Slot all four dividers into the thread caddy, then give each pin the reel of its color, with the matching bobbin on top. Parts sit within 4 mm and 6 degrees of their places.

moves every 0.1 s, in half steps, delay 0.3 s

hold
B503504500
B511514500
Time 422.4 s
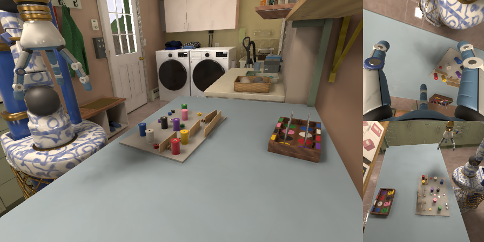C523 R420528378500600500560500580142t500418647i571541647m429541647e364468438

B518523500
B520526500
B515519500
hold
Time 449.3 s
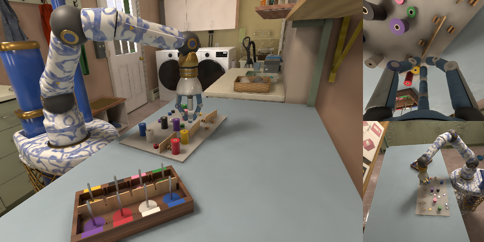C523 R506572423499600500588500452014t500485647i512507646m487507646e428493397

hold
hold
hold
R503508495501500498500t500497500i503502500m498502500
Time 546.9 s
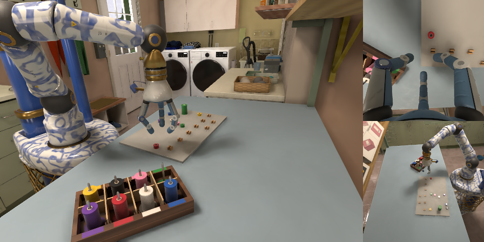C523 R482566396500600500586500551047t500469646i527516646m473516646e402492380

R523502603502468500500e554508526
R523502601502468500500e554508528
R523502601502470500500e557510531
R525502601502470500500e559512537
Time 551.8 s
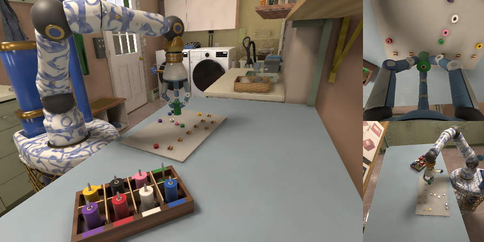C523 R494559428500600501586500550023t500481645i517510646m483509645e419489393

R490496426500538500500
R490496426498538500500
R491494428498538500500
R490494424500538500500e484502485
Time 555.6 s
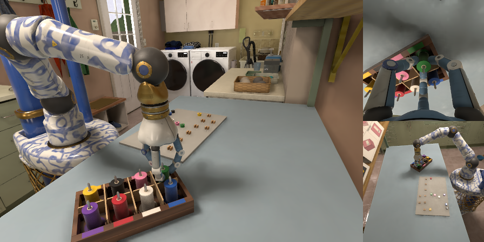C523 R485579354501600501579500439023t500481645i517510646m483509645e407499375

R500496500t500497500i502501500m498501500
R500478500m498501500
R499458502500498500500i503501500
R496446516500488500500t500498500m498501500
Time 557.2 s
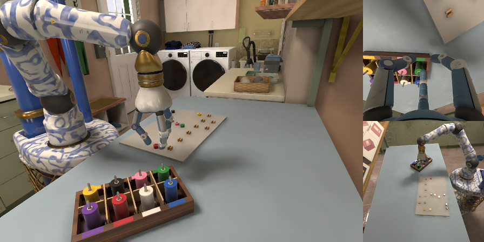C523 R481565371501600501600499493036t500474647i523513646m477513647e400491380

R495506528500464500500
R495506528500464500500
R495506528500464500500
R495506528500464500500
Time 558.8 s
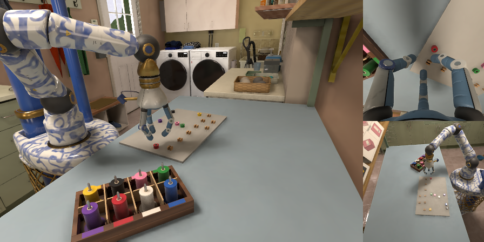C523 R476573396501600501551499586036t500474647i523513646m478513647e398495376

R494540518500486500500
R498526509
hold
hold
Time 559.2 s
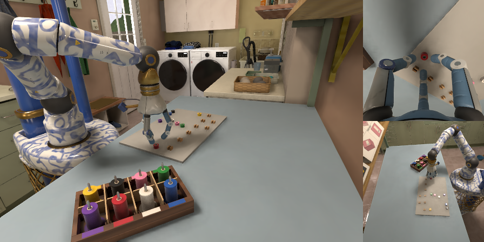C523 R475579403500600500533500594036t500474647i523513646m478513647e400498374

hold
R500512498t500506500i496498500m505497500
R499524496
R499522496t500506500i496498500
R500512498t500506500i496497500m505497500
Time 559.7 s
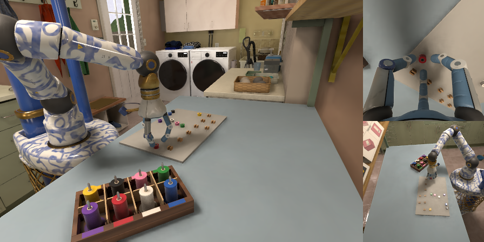C523 R475583404500600500530500595036t500474647i523513646m478513647e402499373

R500506500t500506500i496497500m505497500
Rt500506500i496497500m505497500
R500502500500500502500t500506499i496498500m506497499
Rt500506500i496498500m506497499
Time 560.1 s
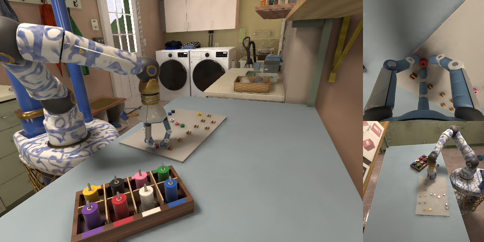C523 R475587403500600500530500595025t500481647i518511647m482510647e402500372

Rt500501500i498499500m506497499
Rt500502498i496497498m506497497
Rt500507495i490494494m512494493
Rt500513493i484491491m517491490
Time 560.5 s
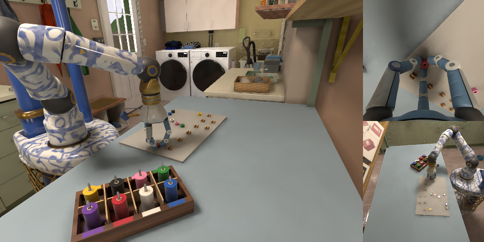C523 R475587404500600501530499595016t500487647i515509647m485509648e403500372

R498498500t500513493i483491490m517491490
R498480499
R499458494t500512494
R496440476500504500500e472486503
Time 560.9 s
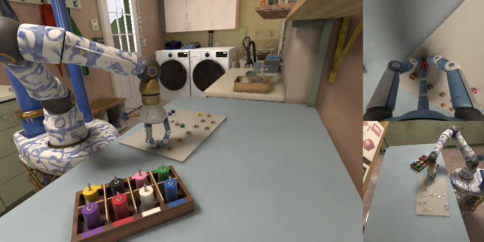C523 R475587403500600501530499595013t500488646i514508646m486507646e403500372

R493432456500508500500e463488501
R489440431500514500500e458490498
R487452415500520500500e460494495
R485466405500522500500e466500494
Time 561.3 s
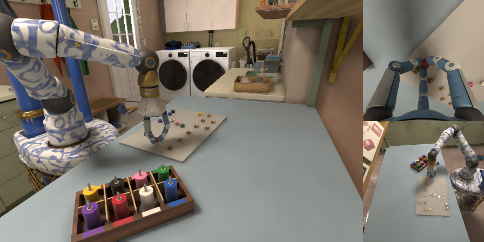C523 R474579401500600501532499595013t500489646i514508646m486507646e399498373

R484476403498524500500e471504493
R486484400498528500500
R485488399498530500500
R485488397498530500500
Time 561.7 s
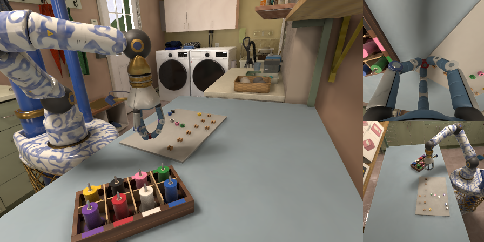C523 R472568384500600501544499590013t500489646i514508646m486507646e391497372

R484488399498530500500
R484490401498528500500e499518486
R485492399498526500500
R486498400498522499500
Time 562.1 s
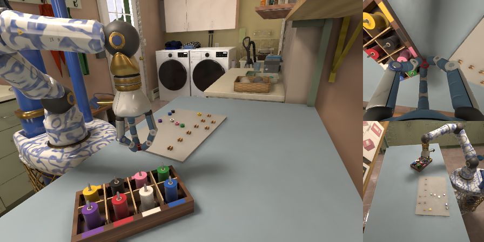C523 R468565362500600501562499578013t500489646i514508646m486507646e387498370

R488504408498520499500i484489490
R490516433498514500500
R493524456498508500500
R497516480
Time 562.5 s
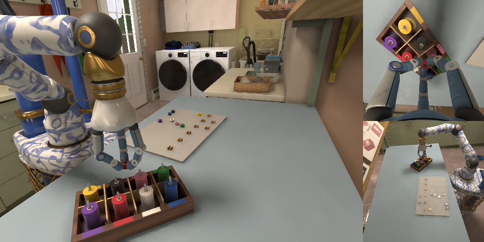C523 R465564340500600501576499565013t500489646i514508646m486507646e388503367

hold
hold
hold
R500502502
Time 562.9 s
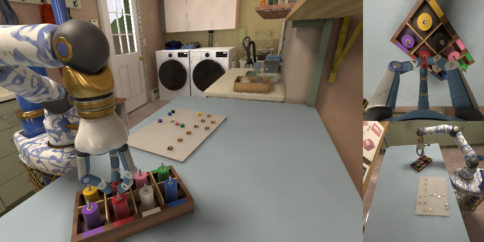C523 R463568329500600501581499559013t500488646i514507646m487508646e389506365

R500506502500500498500t500511494i483491490m516491491
R500514502
R500522502e496512491
R500522500
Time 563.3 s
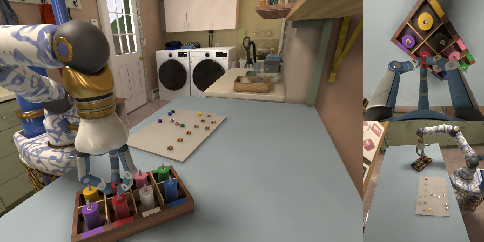C523 R464568329500600500580500559013t500488646i514507646m487508646e389506365

R500520500
R500514500
R500510500
hold
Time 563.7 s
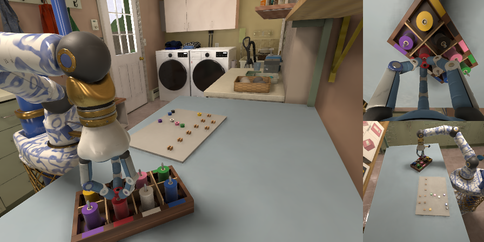C523 R464572330501600500580499559013t500488646i514508646m487508646e388508364

hold
hold
hold
R500502500t500506497i491495495m508495496
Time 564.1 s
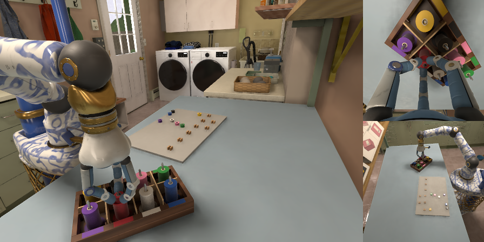C523 R464574330501600500580499559013t500488646i514508646m487508646e388509363

Rt500499500i499500500m501500500
Ri501501500m499501500
Rt500499500i502501500m499501500
Rt500499499i502501500m499501499
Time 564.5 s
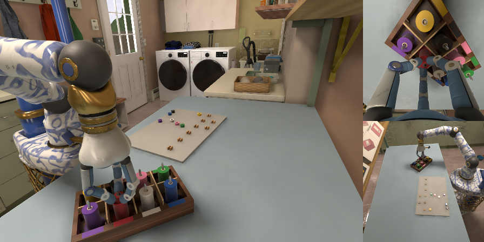C523 R464574330501600500580499559013t500488646i514507646m486507646e388509363

R500498500t500498499i503502500m498501499
R500478502t500489500i509505501m493505500
R502458508t500488501i510506501m492505500
R512460540500502500500i506503500m494504500
R522474575500504500500i501501500e503472520
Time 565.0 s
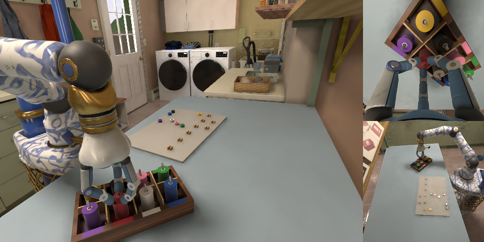C523 R464574330501600500580499559018t500485646i516509646m484509646e388509363

R530486596500504502500t500499500e505474521
R532496605500504502500i499500500e510472522
R531504608502506500500e513474521
R531506608502506500500e517476520
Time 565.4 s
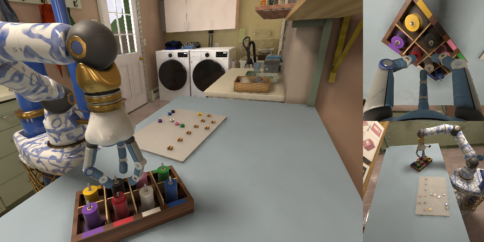C523 R466567338501600500581499558037t500474647i524513646m477513646e388503367

R530508606502506500500e526480520
R532508605502506500500e530480523
R532508605502508501500e535484524
R532506605502508501500e541486525
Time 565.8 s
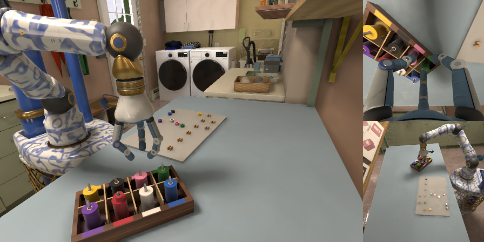C523 R473567361501600499584500555037t500474646i523513646m477513646e391497372

R532508607502506500500e544486526
R532508605500506500500e546488528
R532508605502506500500e550492529
R532508605502506500500e551494533
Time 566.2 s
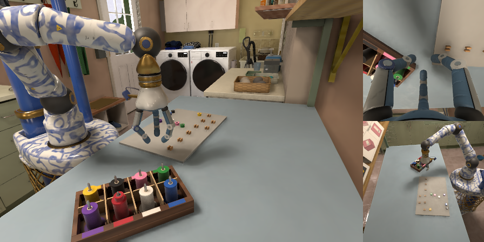C523 R480568384500600500586500550037t500474646i523513646m477513646e399493377

R532508605502506500500e554496534
R532508607502506500500e559500537
R532512603502506500500e559504539
R531518602500506500500e561510539
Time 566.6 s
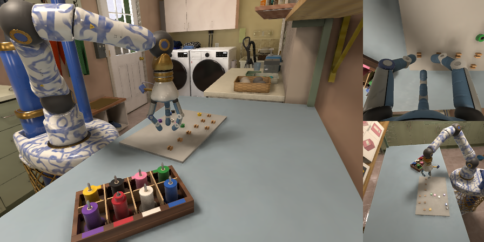C523 R486570407500600500589500546037t500474646i523513646m477513646e410491384

R530528598e563516538
R527540586502504500500e558522535
R519546559e545522522
R510542531e527518510
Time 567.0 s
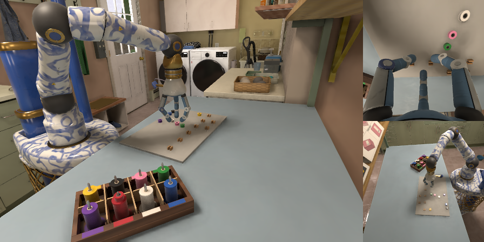C523 R493573431499600500591501542037t500474646i523513646m477513646e423492393

R503526512e513510501
hold
hold
hold
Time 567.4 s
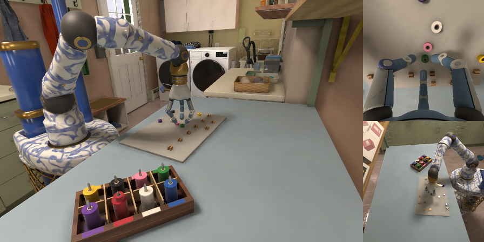C523 R497583444499600500592501540037t500474646i523513646m477513646e433497399

R504508499500500498500t500502500i498499500m502499500
R506518499t500505500i496498500m503498500
R504518499
R502512500t500505500i496498500m503498500
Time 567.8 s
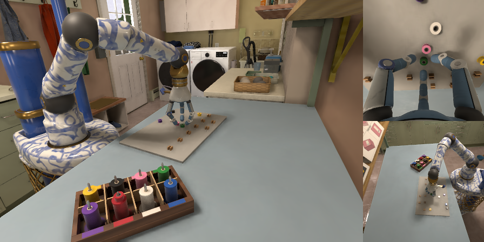C523 R497584445499600500592501540037t500474646i523513646m477513646e434497399

Rt500505500i496497500m503498500
Ri496497500m503498500
Rt500505500i496497500m504498500
Rt500505500i495497500
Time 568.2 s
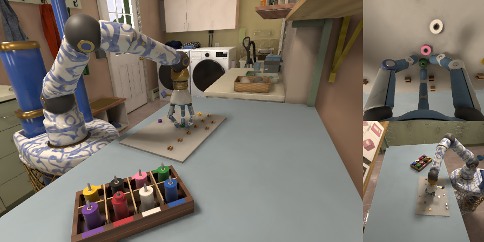C523 R498587445500600500592500540029t500479646i519511646m480512646e435498399

Ri495497499m504498500
R499502496500500500500t500505500i495497499m504498500
Rt500505500i495497499
R500502498t500501500i499499500m500499500
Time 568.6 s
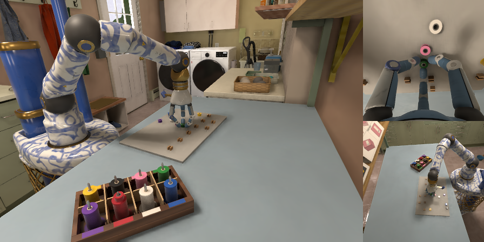C523 R498587445500600500592500540020t500484646i517510647m483509646e435498399

R500498500t500504497i492496496m506496496
R500478498t500509494i486492492m512492493
R498454492500502500500t500513492i483490489m517490490
R494436468500508500500t500512494i484491491m516491491
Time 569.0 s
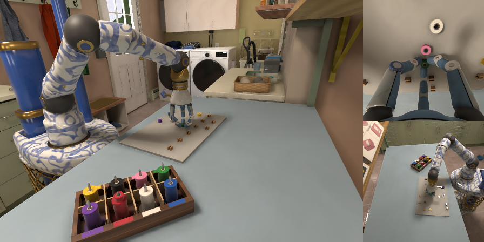C523 R498587445500600500592500540016t500488647i515509647m485509647e435498399

R490428443500514500500e453472483
R486438417500522500500e446476474
R484458403500530500500e446480472
R483472395500534500500e448484474
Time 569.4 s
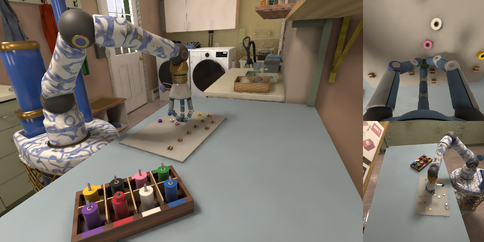C523 R498579442500600500593500538013t500489645i513507646m486508646e431494399

R482480393498536500500
R483488397498538500500
R482490401500538500500
R484490401500540500500e469498481
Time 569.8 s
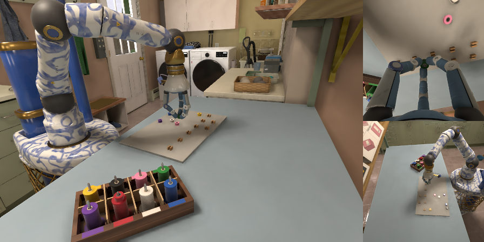C523 R495568422501600501598499518013t500489646i513507646m486508646e419490393

R484490403498540500500e475502481
R484492403498538500500
R484490401500538500500
R483490395500538500500
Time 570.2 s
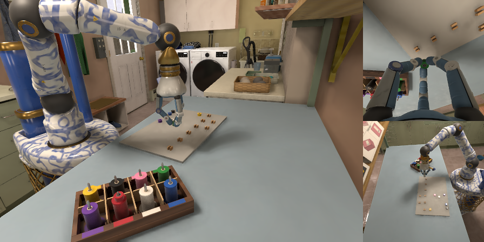C523 R491565399501600501599499489013t500489646i513507646m486508646e410488389

R483494395500536500500
R482498393498534500500e491520473
R484506399498530500500
R487518423498520500500i485493492
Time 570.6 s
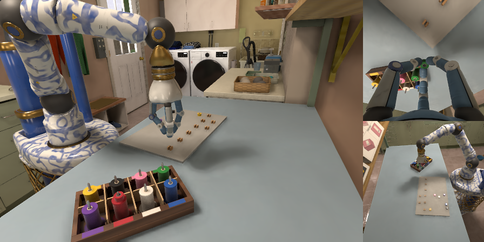C523 R488564378501600501592499462013t500489646i513507646m486508646e406489385

R492524450498512499500
R497516478
hold
R500500500500500500500
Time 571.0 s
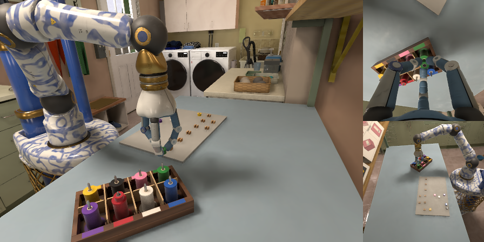C523 R484565357501600501582500443013t500489646i513507646m486508646e406494379

hold
hold
R503504503
R503508505
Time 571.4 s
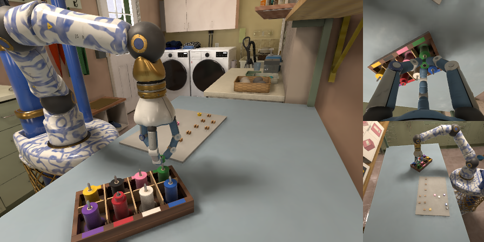C523 R484567354501600500581499441013t500489646i513508646m486508646e405495378

R501514504
R500520500
R500522498
R500518500
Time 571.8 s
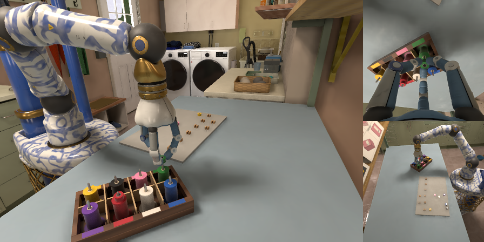C523 R484568354501600500581499441013t500489646i513508646m486508646e406495378

R500514500
R500510500
hold
hold
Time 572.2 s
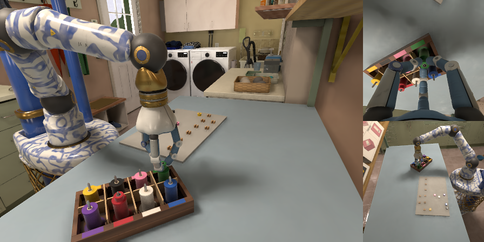C523 R484573354501600500581499441013t500489646i513508646m486508646e406496377

R500502500t500508496i488495494m513493493
Rt500503499i496498498m504497498
Rt500499500i501500500m499500500
Rt500499500i501501500m499501500
